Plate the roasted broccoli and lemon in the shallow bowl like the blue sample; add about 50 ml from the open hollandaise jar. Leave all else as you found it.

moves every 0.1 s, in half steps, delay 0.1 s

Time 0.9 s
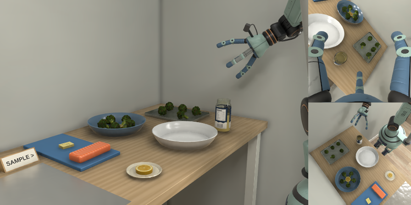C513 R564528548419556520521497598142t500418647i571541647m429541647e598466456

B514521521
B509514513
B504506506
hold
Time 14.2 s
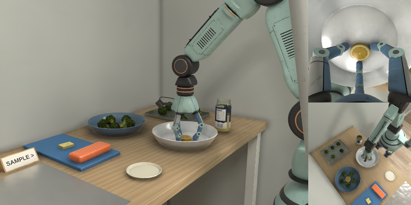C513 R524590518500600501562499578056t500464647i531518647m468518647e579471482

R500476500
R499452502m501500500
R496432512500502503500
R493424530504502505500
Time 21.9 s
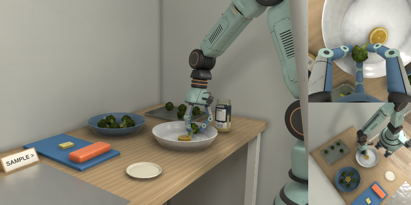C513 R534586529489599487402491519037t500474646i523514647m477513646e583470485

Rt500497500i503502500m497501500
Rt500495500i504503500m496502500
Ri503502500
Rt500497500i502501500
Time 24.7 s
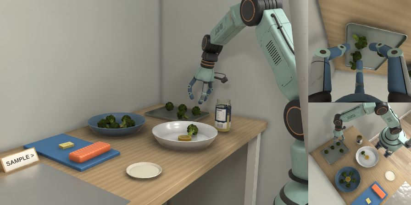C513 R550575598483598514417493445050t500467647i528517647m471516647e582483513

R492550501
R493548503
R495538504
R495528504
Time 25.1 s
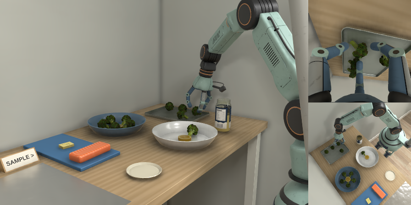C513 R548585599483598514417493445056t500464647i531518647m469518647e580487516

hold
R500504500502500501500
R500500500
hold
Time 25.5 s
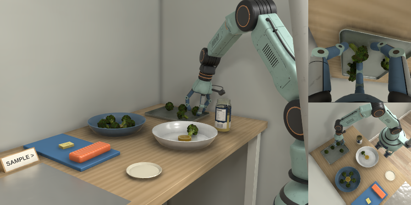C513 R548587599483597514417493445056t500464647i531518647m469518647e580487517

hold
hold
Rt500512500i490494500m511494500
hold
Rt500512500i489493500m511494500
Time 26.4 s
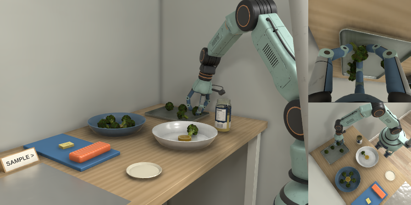C513 R548587599483597514417493445037t500473647i522513647m476513647e580487517

R505470496m505497499
R509450491
R507434483
R498434459500502500500
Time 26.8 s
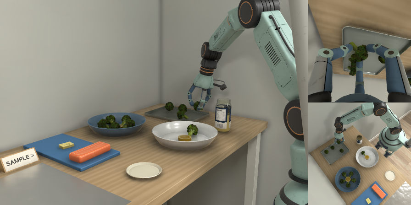C513 R549575596483597515416493446036t500473647i522513647m477513647e581483512

R479456426502506501500
R462474402503510502500
R455486391502510501500
R454494393502510501500
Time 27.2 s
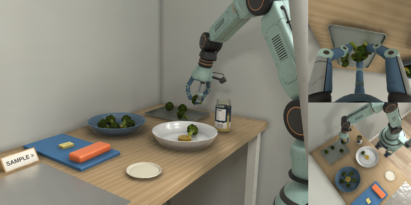C513 R542570578483597518413493450036t500473647i522513647m477513647e583474495

R454498396502510501500
R454498393500510500500
R455500391497510500500
R455504394497510500500
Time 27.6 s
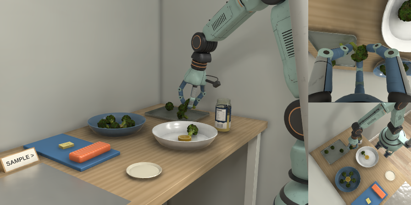C513 R531570552484597520409493459036t500473647i522513647m477513647e587469481

R453508395497510500500
R454508396496510499500
R455510394494510498500
R457510398494508498500
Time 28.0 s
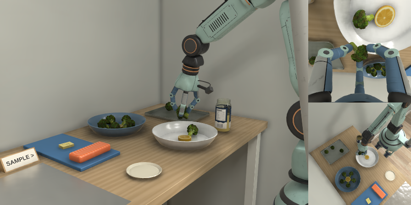C513 R520572529486597520406494466036t500473647i522513647m477513647e590467475

R460510408496508499500
R466510421496508499500
R474508437496506499500
R482506457496504499500
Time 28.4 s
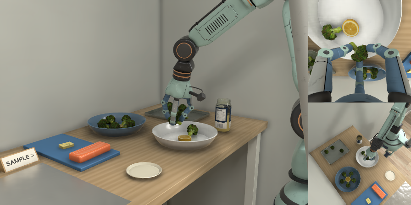C513 R514574514487597519405494470036t500473647i522513647m477513647e589467475

hold
hold
R500500500
hold
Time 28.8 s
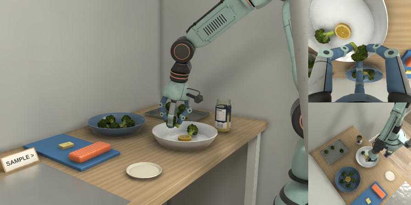C513 R513574512488598518404493471036t500473647i522513647m477513647e588467475

R499510502500498500500
R497530508500494500500
R496542509500492500500
R494544508499494502500
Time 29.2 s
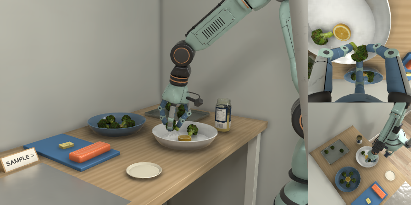C513 R512581513487598517406493467036t500473647i522513647m477513647e585468476

R495538506
R497528505500498500500
R498518503
hold
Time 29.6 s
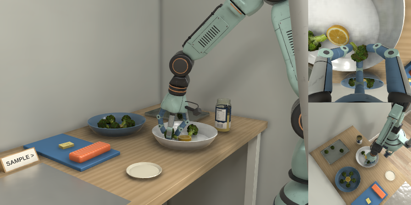C513 R511586514487598517406493466036t500473647i522513647m477513647e580470479

hold
hold
Rt500502499i498499499m502498499
Rt500500501i499500500m501500500
Rt500498500i502501500m498501500
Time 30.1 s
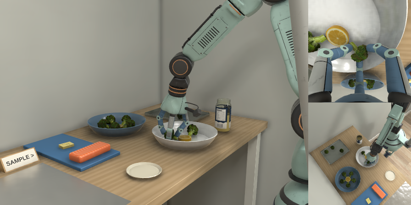C513 R511586514487598517406493466037t500473647i523513647m477513647e580470479

Rt500496500i504502500m496502500
Rt500494500i506503500m494503500
Rt500496500i504503500m496503500
Rm498501500
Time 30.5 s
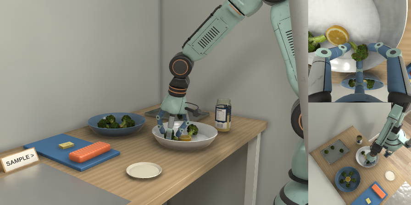C513 R511586514487598517406493466048t500467647i528516647m472516647e580470479

hold
R501488498
R503464495
R511440498502502501500
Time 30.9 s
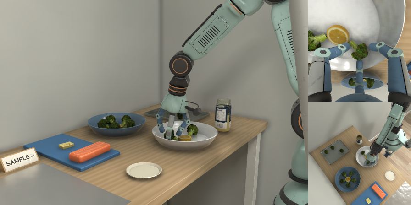C513 R512583514487598517406493466049t500467647i528517647m471516647e583469477

R517424510500504503500
R521436542500508503500
R527462583501514506500
R529486610501518508500
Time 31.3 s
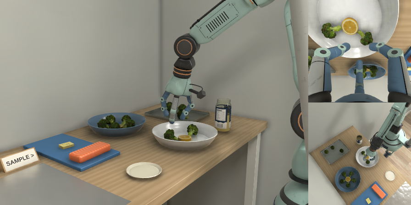C513 R517570523485597518404490472049t500467647i528517647m471516647e591467474

R531498618501520508500
R532502619501520508500
R531504618501520508500
R531508618501518506500
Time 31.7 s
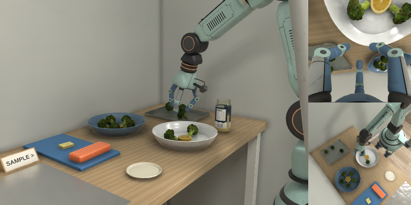C513 R524570548481596520402484486049t500467647i528517647m471516647e587468480

R531512618499518504500
R529514614499520504500
R527514603500518503500
R525512589500514503500
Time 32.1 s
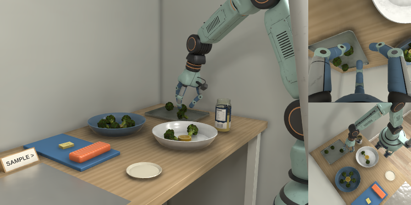C513 R530572572481596522402480500049t500467647i528517647m471516647e581473492

R519512570500512503500
R512508545
R505504521500504500500
hold
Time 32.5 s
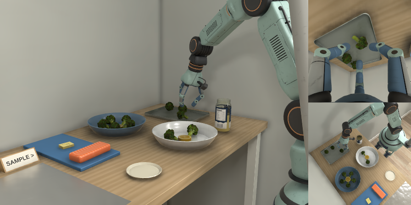C513 R533573583481596522402479506049t500467647i528517647m471516647e579477499

hold
R497520500503494500500t500497500i503501500m497502500
R495542504503488500500
R493550507500488500500
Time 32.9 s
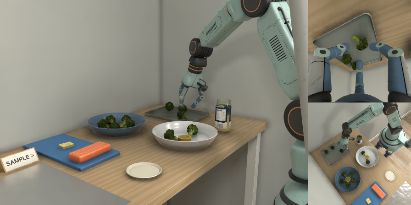C513 R533579583480595522402479500054t500465647i530517647m469517647e578478501

R491546509500492500500
R493538507
R495528504
R496514502
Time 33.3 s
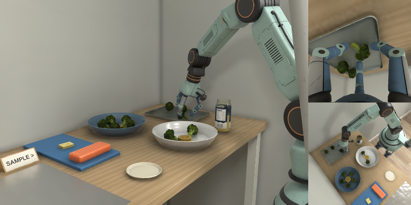C513 R531586585479595521402479498056t500464647i531518647m468518647e576481506

hold
hold
hold
Rt500513500i489494500m512494500
hold
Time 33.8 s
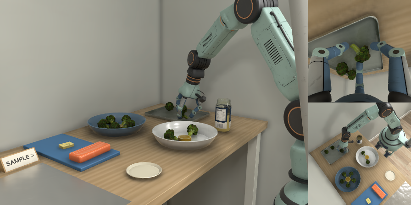C513 R531587585479595522402479498051t500467647i529517647m471517647e576481506

Rt500513499i489494499m512493499
Rt500503499i497499499m504498498
Rt500503498i495497497m506496497
hold
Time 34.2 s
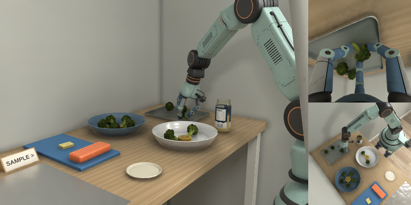C513 R531587585479595522402479498039t500474647i525514647m475514648e576481506

R502488497m506497498
R507468493
R510448485500502500500
R511430474499506502500
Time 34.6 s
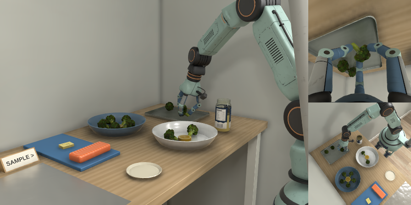C513 R532580583479595522402479498039t500474647i525514647m475514647e578479502

R500434448496518502500
R482454416492536504500
R467476392489550502500
R461490386488554499500
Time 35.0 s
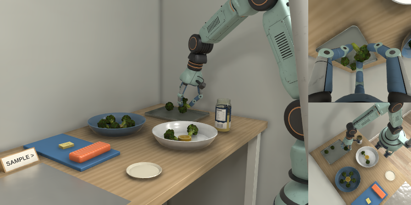C513 R529570566483596522405478524039t500474647i525514647m475514647e582472488

R460500385488556496500
R461508386490558490500
R462510392491556486500
R464514400493552483500
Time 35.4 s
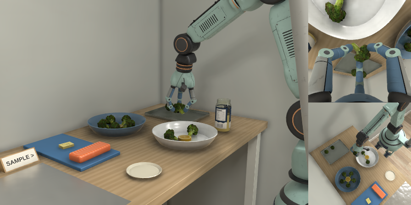C513 R521571542498598521423485562039t500474647i525514647m476514647e582470482

R469514416496544485500
R475512433498536486500
R484508457497524490500
R493504483
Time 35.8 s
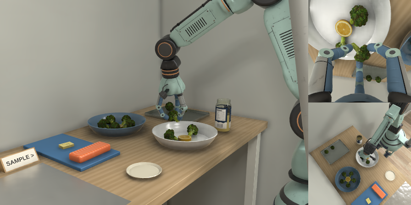C513 R515573527513598518441493581039t500474647i525514647m476514647e575472482

R500502497500502500500
hold
hold
R502516504497508500500
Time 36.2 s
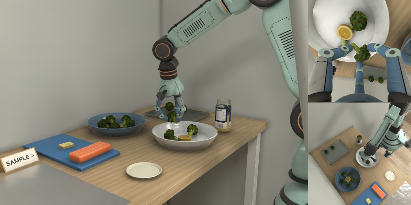C513 R515573527513598518442493581039t500474647i525514647m476514647e575472482

R507534507497514500500
R507544510500514500500
R509544509500510500500
R505538506500506500500
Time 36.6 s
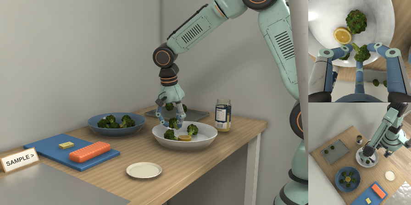C513 R517583529515598515450494587039t500474647i525514647m476514647e571474485

R505528503
R503514502
R502504501
hold
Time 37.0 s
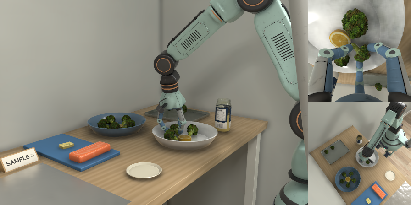C513 R518586529515598515451494587039t500474647i525514647m476514647e570475486

hold
Rt500502499i498499499m502498499
Rt500501500i499500500m501500500
Rt500497500i502502500m498502500
Rt500494500i504503500m496503500
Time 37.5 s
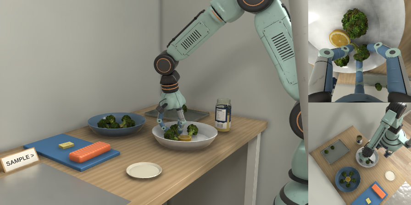C513 R518586529515598515451494587041t500473647i526514647m474514647e570475486

Rt500493500i505503500m495503500
Ri502501500m497502499
hold
Ri499500500m501500500
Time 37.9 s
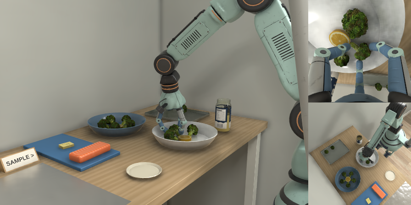C513 R518586529515598515451494587050t500468647i529516647m471516647e570475486

R497488498
R494464495
R494442498502504501500
R494428508504510505500
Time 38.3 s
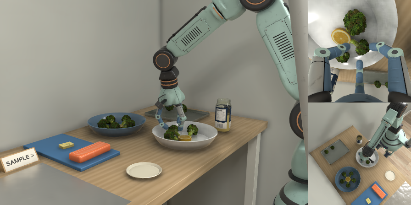C513 R517579529515598516452493587049t500467647i528516647m472516647e573474484

R499436532505522513500
R512464565506538522500
R520488588509546526500
R523496595507550527500
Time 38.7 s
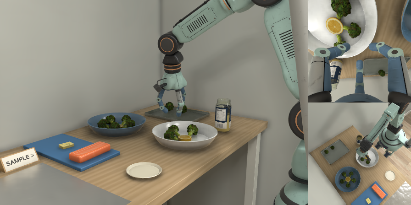C513 R519570541505598518477483596049t500467647i528516647m472516647e578471484

R523498595505552528500
R523500598505552528500
R525504599501552526500
R523506598498552523500
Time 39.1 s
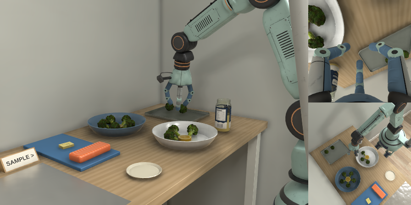C513 R524569562492597521519481596049t500467647i528516647m472516647e579473489

R524506601498554520500
R524508601496554519500
R524510601494554518500
R523510602493554517500
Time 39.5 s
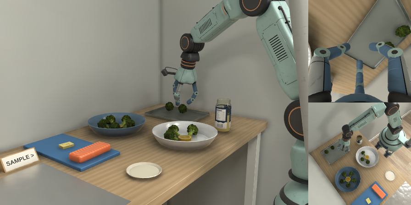C513 R529571584486597522559490580049t500467647i528516647m472516647e577478501

R523512598492552514500
R520512588493548513500
R516510573495542511500
R514508559495534506500
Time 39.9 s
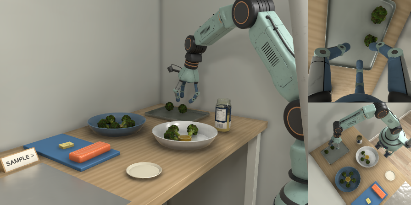C513 R534573603484596522584502554049t500467647i528516647m472516647e575487514

R510504541497522505500
R504502518
hold
hold
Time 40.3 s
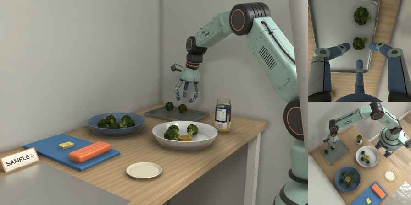C513 R535574609484596521589505545049t500467647i528516647m472516647e575490518

hold
R496522502500502500500t500497500i503502500m497502500
R492542504500504500500
R493548507500504500500t500497500
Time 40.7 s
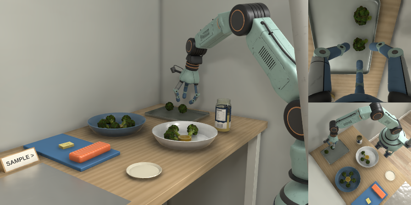C513 R534578609484596522590505544053t500465647i530517647m470517647e574492520

R493546507
R494538505
R495528506
R499514504
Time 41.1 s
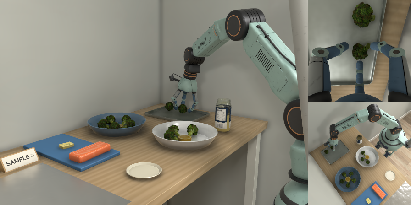C513 R533587611485596522590505543056t500464647i531518647m469518647e573496523

hold
hold
hold
Rt500506500i495497500m506496500
Rt500512500i490494500m511493500
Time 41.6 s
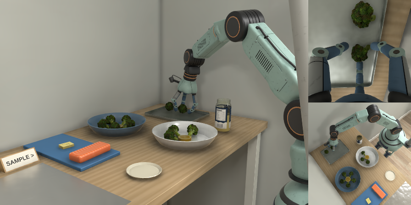C513 R533587611484596522590505543056t500464647i531518647m469518647e573496523

Rt500512500i490494500m511493499
Rt500512500i489494500m512493499
Rt500501499i498499499m503499499
Rt500503498i496497497m505497497
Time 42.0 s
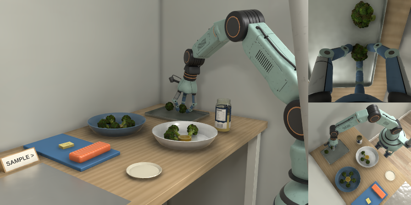C513 R533587611484596522590505543036t500475648i524514648m478513648e573496523

R500498500
R502480497
R505460489i495498499
R510440480
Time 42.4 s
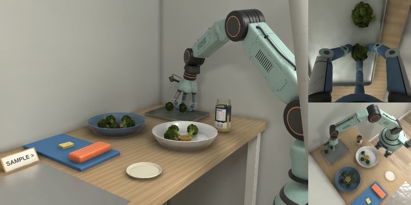C513 R533584611484596522590505543036t500474647i524513646m478513647e574493521

R509430467
R504444436500498500500
R499468406500494500500
R494480388500494500500
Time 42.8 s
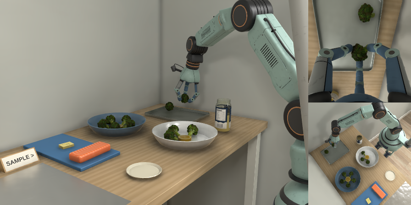C513 R535572600484596522589505544036t500474647i524514647m478513647e577482508

R492488384500494500500
R492494384500492500500
R494496385500492500500
R492498384500494500500
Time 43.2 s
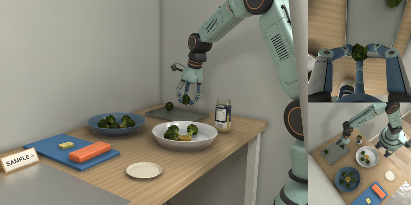C513 R533570574482596523587504549036t500474647i524514647m478513647e582472490

R492500384498494499500
R491502385498492499500
R491504385498492499500
R492506384498492499500
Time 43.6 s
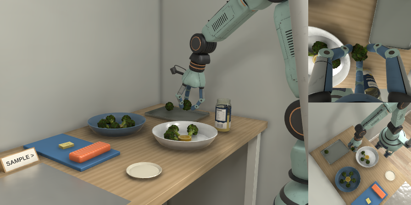C513 R530570549481596523584504554036t500474647i524514647m478512647e591467476

R491508385496494499500m504498499
R492508384496494499500
R493508387496492499500
R493510394496492499500
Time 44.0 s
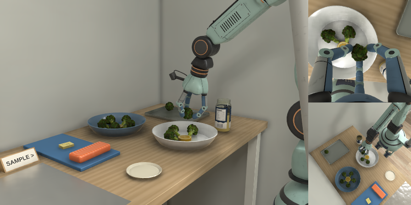C513 R529572523481596521581504558036t500474647i523514647m477513647e600465468

R492510405497494500500
R493508421497496500500
R496506440497496498500
R498504469
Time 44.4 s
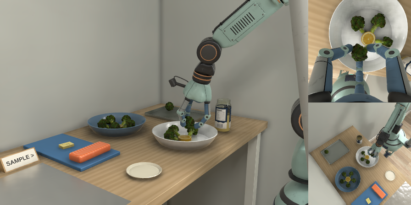C513 R527574504480596519579504561036t500474647i523514647m477513647e606464468

R497500490
R498500499
hold
R499504502499498502500
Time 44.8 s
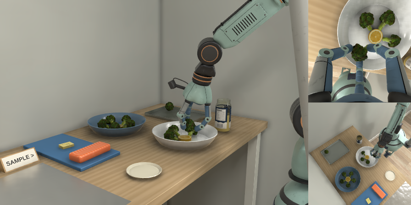C513 R527574502481596518579504562036t500474647i523514647m477513647e606464469

R499518504499494502500
R499536509499492502500
R495544511500494500500
R493542510500496500500i496497498m505499498
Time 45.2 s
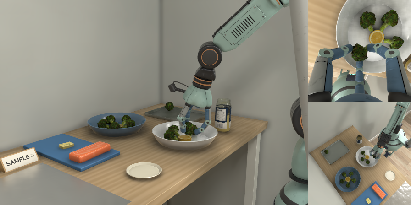C513 R526580503479596517576505565036t500474647i523514647m477513647e600465470

R495534506
R498524503
R499512502
hold
